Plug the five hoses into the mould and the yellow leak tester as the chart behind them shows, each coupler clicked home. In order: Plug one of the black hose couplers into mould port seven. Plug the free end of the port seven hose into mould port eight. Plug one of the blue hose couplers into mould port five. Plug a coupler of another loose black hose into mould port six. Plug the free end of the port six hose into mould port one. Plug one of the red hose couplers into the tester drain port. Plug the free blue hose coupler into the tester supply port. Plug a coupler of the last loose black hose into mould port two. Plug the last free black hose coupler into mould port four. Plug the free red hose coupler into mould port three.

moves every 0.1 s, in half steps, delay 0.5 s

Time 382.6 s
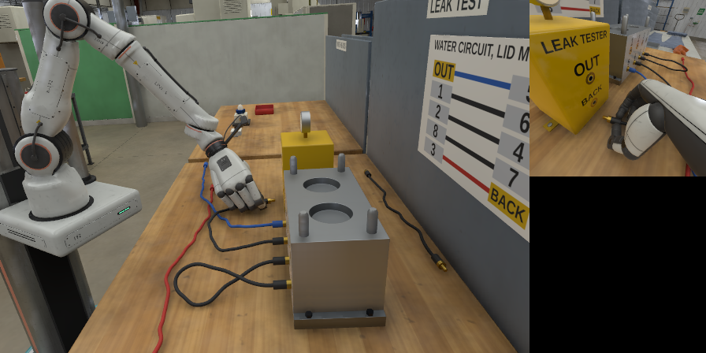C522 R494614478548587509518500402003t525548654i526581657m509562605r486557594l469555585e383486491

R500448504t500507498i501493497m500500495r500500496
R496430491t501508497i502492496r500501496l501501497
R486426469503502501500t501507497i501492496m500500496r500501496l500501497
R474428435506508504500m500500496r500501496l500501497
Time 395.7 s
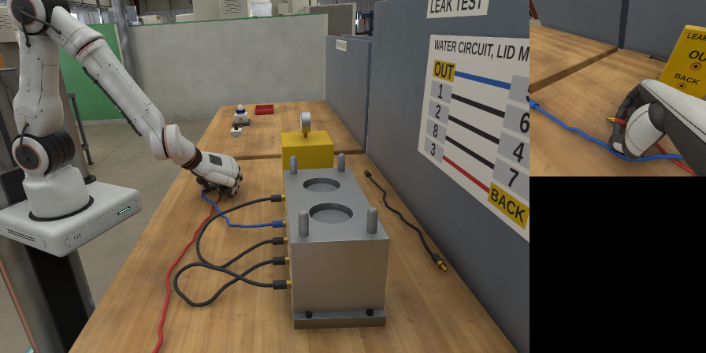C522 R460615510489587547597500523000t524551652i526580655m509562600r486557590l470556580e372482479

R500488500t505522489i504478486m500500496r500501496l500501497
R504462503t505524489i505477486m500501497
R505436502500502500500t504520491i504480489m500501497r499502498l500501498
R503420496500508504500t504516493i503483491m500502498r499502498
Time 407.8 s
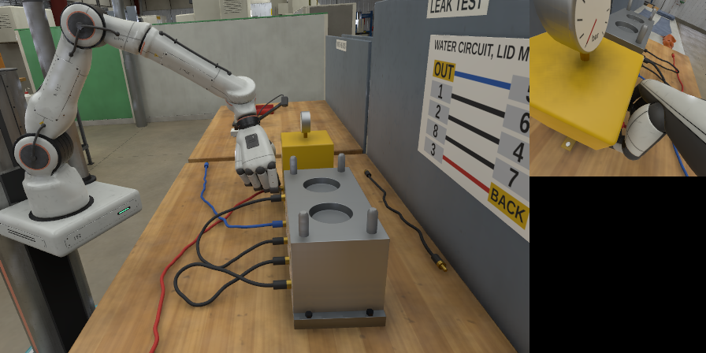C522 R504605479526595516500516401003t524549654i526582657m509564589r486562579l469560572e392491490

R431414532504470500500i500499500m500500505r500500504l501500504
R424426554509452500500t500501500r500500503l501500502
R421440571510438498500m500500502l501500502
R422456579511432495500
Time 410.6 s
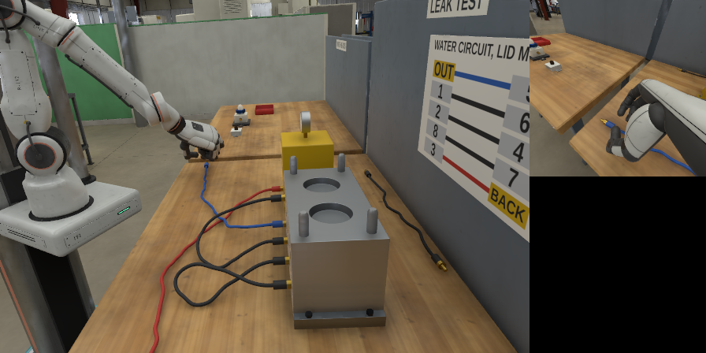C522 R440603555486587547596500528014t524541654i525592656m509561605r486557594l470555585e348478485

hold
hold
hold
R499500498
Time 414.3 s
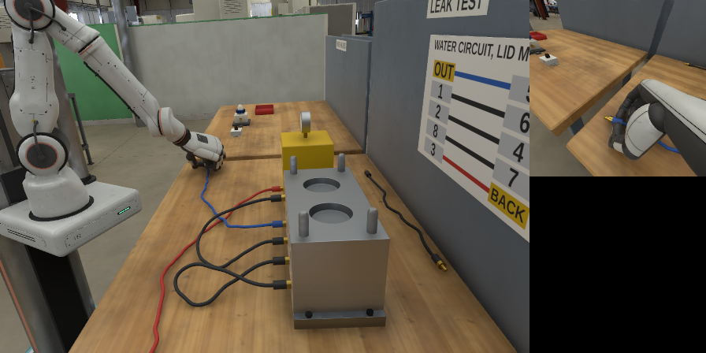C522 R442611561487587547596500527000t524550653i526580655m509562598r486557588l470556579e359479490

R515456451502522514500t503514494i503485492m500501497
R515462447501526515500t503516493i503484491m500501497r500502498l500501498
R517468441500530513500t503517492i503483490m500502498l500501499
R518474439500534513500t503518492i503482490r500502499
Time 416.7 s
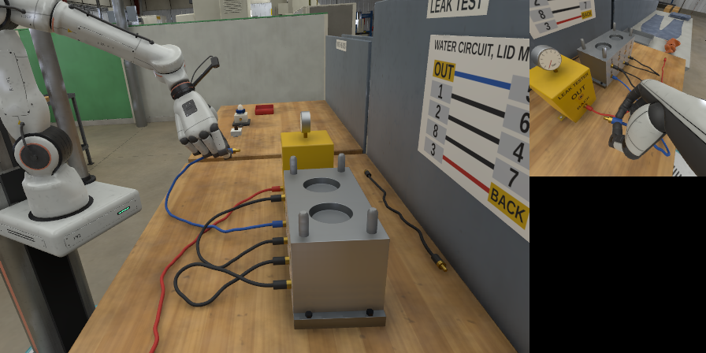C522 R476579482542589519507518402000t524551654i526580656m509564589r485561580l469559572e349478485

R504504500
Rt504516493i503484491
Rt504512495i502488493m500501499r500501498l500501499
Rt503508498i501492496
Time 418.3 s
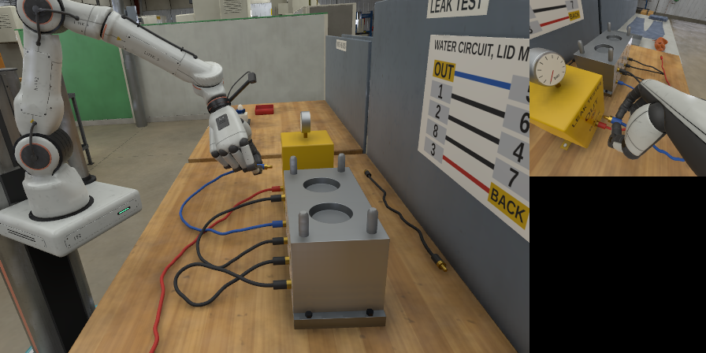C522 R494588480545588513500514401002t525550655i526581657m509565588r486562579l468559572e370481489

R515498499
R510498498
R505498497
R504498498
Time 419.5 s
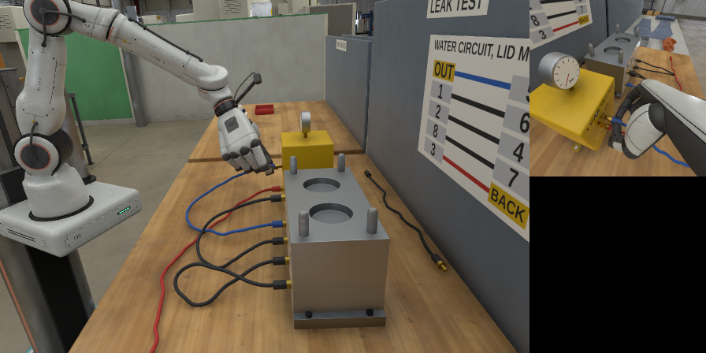C522 R500588480548587514503514401001t525550655i526581657m509564589r486562579l468559572e374482489

R521496503500504500500t507529484r500501499l500500499
R523498502t506529483
R521498501500500500500
R516496501
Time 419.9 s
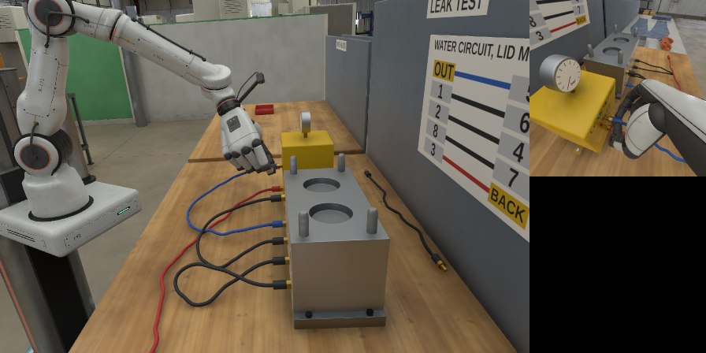C522 R502589480548587512499515401000t524552654i526580656m509564590r486561580l469559573e377483490

hold
hold
R504498500499490498500
R493498499499484498500
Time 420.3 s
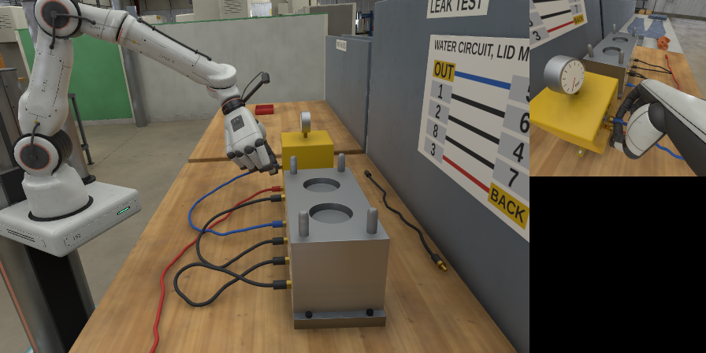C522 R504588480548587511496514401000t522552653i526581656m509564589r486562579l468559572e379484490

R492498497500488500500
hold
R496498500
hold
Rt504523488i505477486
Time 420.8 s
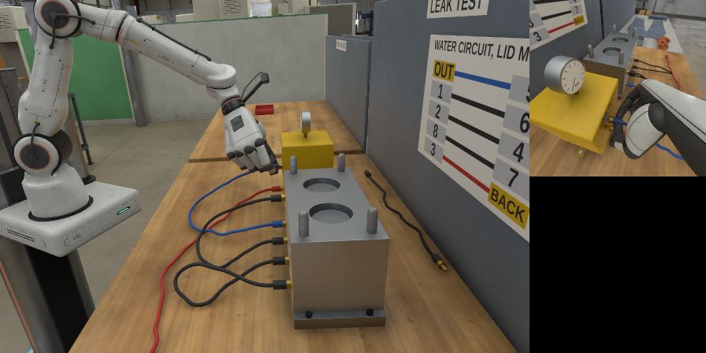C522 R504588480549586512500514401000t523552654i526581656m509564589r486562579l468559572e377483489

Rt501508496i502492496
R498498501t500499500i500500501
R500498500t500499500i500501500
Rt500498500i499501500
Rt500498499i500502499
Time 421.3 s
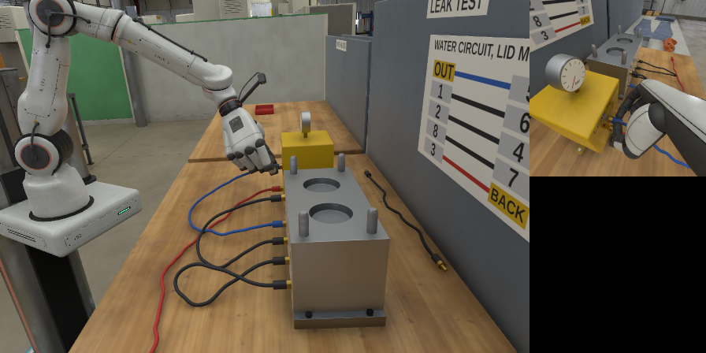C522 R503588480548587514503514401000t524552654i526580656m509564589r486562579l468559572e376483489

R496494500t500495500i499506499m500499503r500499502l500499502
R487478500t500489501i498513499m500499508r500500505
R476458500t500484502i498517499m500497511r500498506l501497507
R468434497497500499500t497483509i497517507m500498510r500497510l501499504
R467412496493496499500t496485516i497516518m499500508l502498508
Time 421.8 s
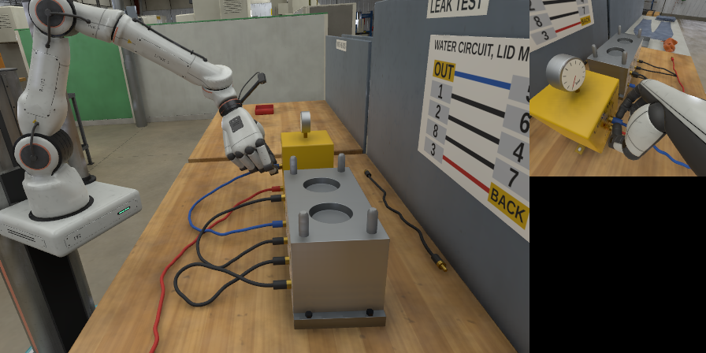C522 R504588480548587514503514401003t524549654i525583657m509564589r486562579l468559572e376483489

R487398491482486504500t498485519i498514520r500500504l501499506
R515396489472476506500t501485513i500510513m500501503r500500503
R542410496470470507500t501481506i500516505m500500502l500500502
R560430505473466508500t500482501i500518501l501500502
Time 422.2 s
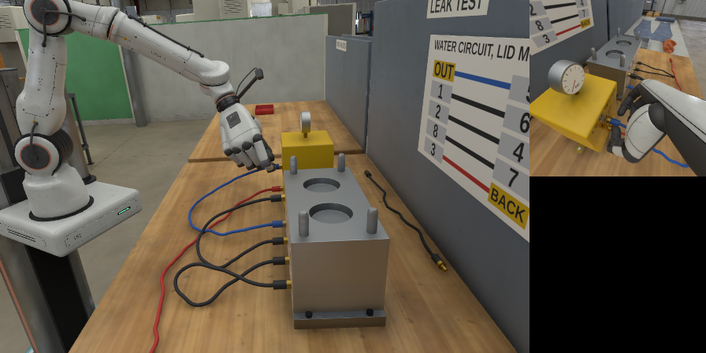C522 R500582480548586514504514401023t524536655i524598656m509561598r486560585l468557576e369481488

R571446515476460511500t500481500i500520500r500499502
R575460522481460511500t501482500i500518500r500499501
R577472528483458510500t500483499i500516499
R580482533485456509500
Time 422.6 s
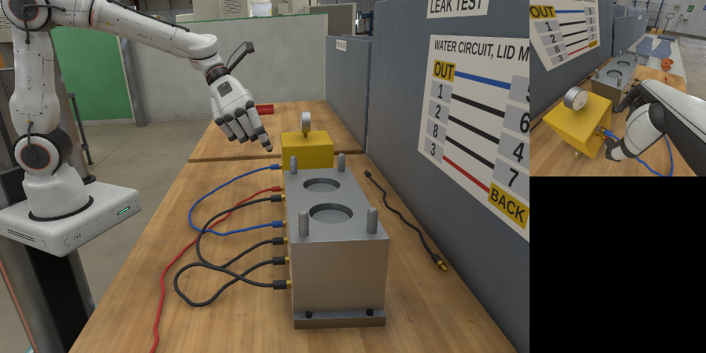C522 R500561478545589507516499401052t521516676i521616677m509562604r486558592l469556583e364480488

R580494538487456510500
R574504540490458511500
R572514541491458513500
R571522542493458512500
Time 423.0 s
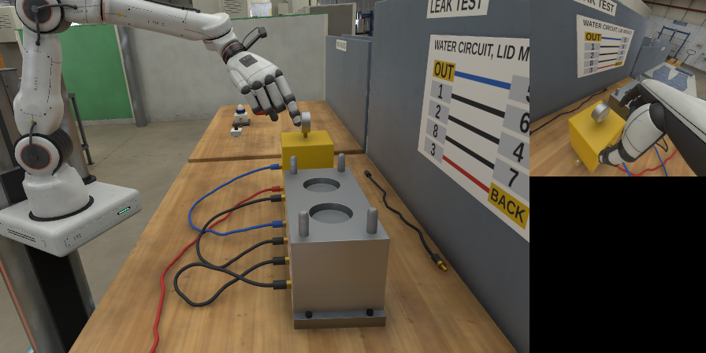C522 R513551481536593503541488410085t522494677i521639678m509562605r486557594l470556585e371481489

R569534543496458511500
R566542542498458510500
R562550542500458509500
R560558543502458508500
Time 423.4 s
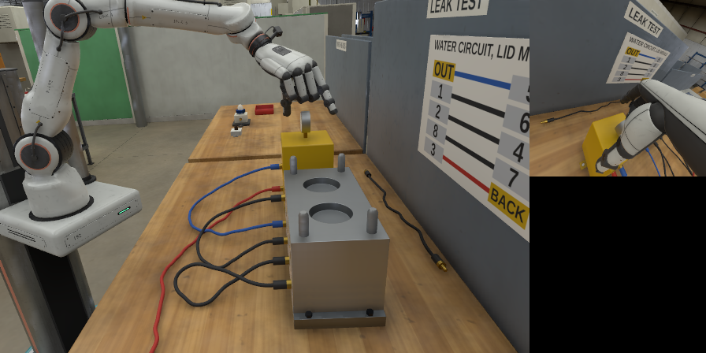C522 R531551491522597503572486432100t521484675i521648676m509562605r486557594l470556585e390489491

R556568540503460505500
R554578539503458505500
R547594535504460503500
R539604530507468501500
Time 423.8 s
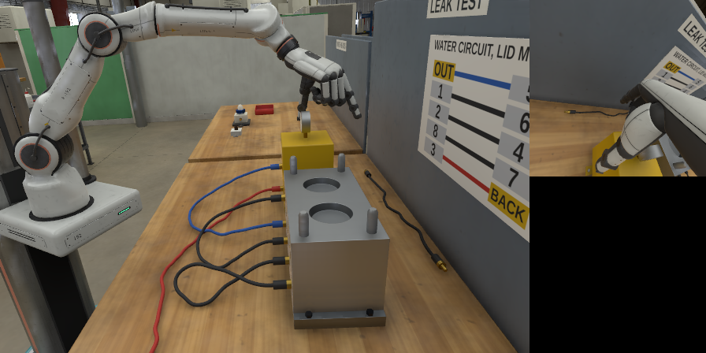C522 R546559501510599504591493460100t521484675i521648676m509562605r486557594l470556585e406502492

R522606518506480499500
R510604506
R500578500
R497552499
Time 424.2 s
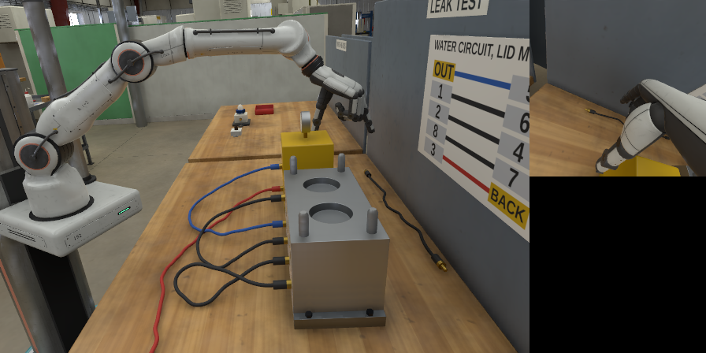C522 R557575510501600506600500491100t521484675i521648676m509562605r486557594l470556585e422521492

R497524499
hold
hold
hold
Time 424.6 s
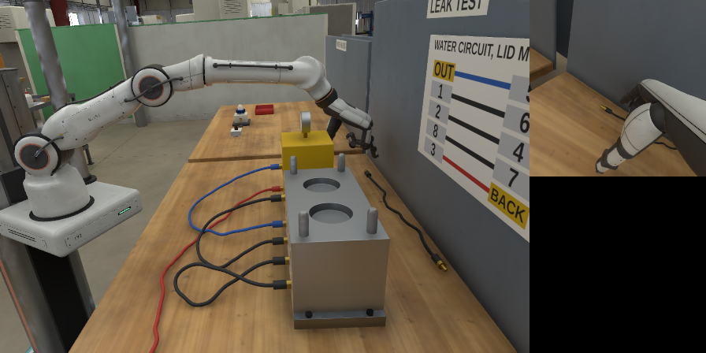C522 R562597514499600508600501503100t521484675i521648676m509562605r486557594l470556585e426529492

hold
R503502505500504500500
R509504514500508500500
R510508517500508500500
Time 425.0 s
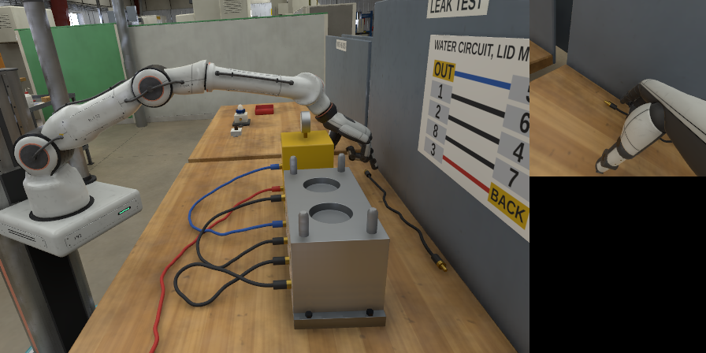C522 R562602514500600509600500503100t521484675i521648676m509562605r486557594l470556585e426529492

R510506513499508498500
R504510505
R500512500
R497512499
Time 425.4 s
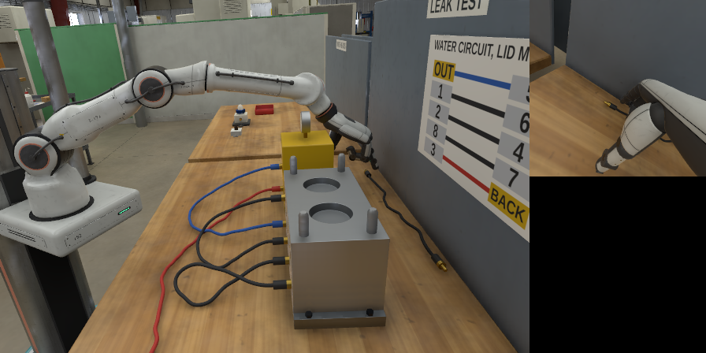C522 R563603515500600509600500501100t521484675i521648676m509562605r486557594l470556585e427530492

R497510499
R497504499
R497500499
hold
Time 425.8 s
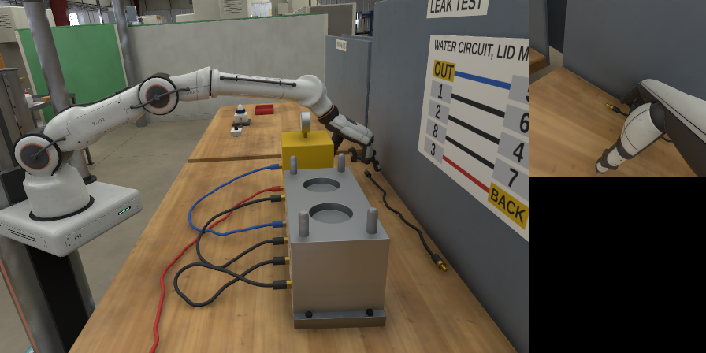C522 R565606517501600509600500496100t521484675i521648676m509562605r486557594l470556585e428535494

hold
hold
hold
hold
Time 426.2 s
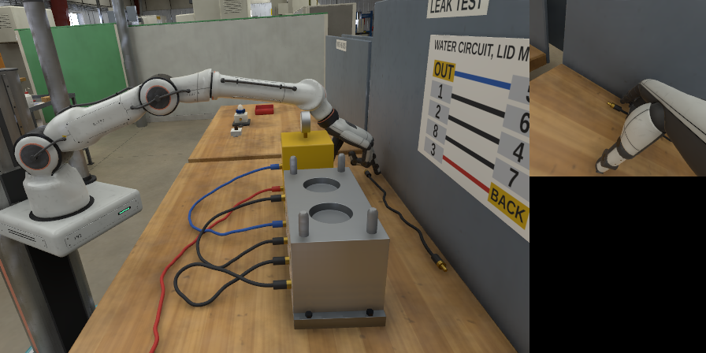C522 R565608517501600509600500496100t521484675i521648676m509562605r486557594l470556585e429536494

R496496500
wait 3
Rt504513502i509503500
Rt503527503i510495502
Rt502535503i509477506
Rt501534500i505477506
Rt501523499i503477504
Ri500477501
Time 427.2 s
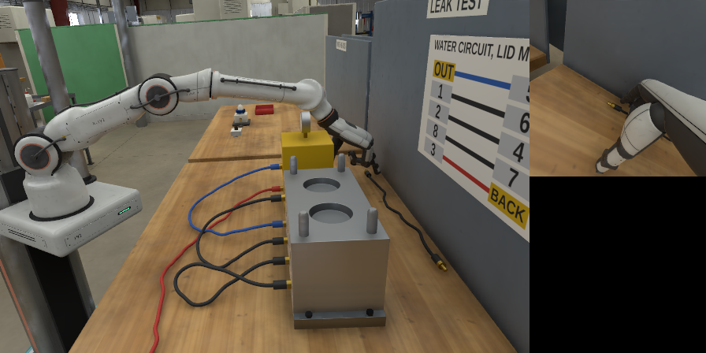C522 R565608517501600509600500496099t521484675i521648676m509562605r486557594l470556585e428535494

Ri499477500
Ri498477499
Ri498481497
Ri499485497
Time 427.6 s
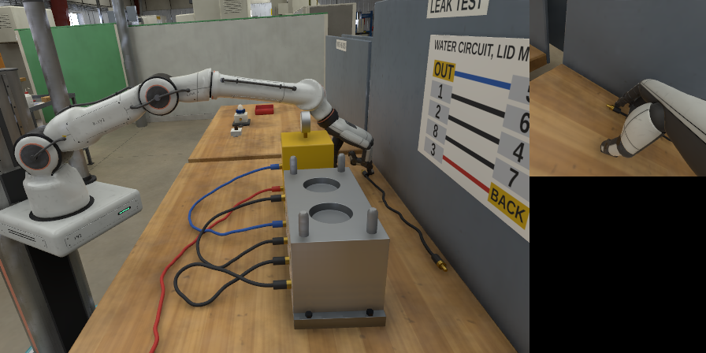C522 R565608517501600509600500496048t524524678i532624683m509562605r486557594l470556585e428535494

hold
Ri499492497
hold
hold
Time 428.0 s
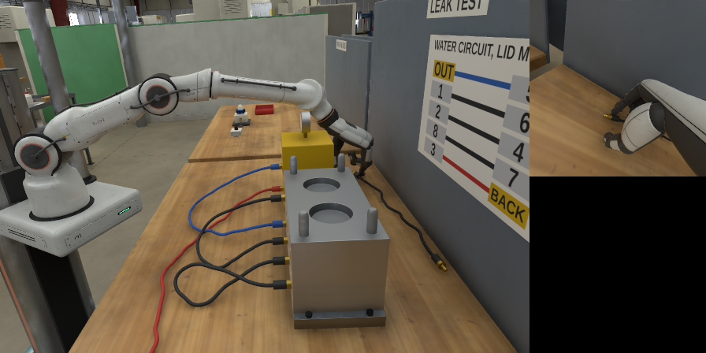C522 R565608517501600509600500496026t525532677i531596683m509562605r486557594l470556585e428535494

hold
hold
hold
hold
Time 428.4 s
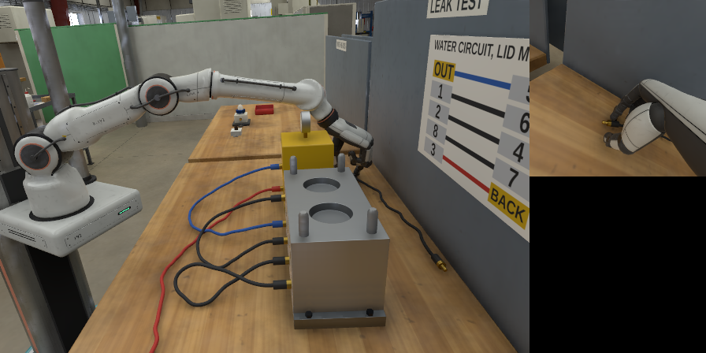C522 R565608517501600509600500496019t525532677i530582679m509562605r486557594l470556585e428535494

hold
R497494495493492499500t498495499i498513501
R500494491484486499500t497495492i492526486
R500494491480484496500t498500483i494520478
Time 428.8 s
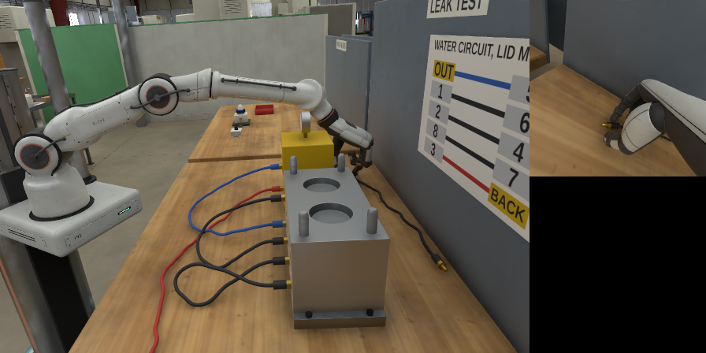C522 R565608517501600509600500496018t525532677i530579678m509562605r486557594l470556585e428535494

R499496494480482496500t499503479
R499494494480482496500t499500490i500498491
R498494492483484497500t500502493i501492498
R498494492483484497500t501507497i500496499
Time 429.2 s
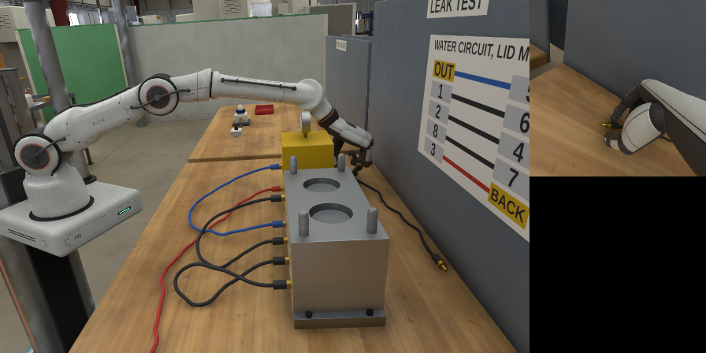C522 R565607516501600505600499500023t524530677i528586678m509562605r486557594l470556585e429536495

R498494492481482498500t502510497i501495500
R498496492480482496500t501509497i501497498m500500498r500500499l500500498
R498496492480484496500t500501500i500498500m500501500r499500500l500500499
R498494492481484498500t500501500i500498500m500500501l500499500
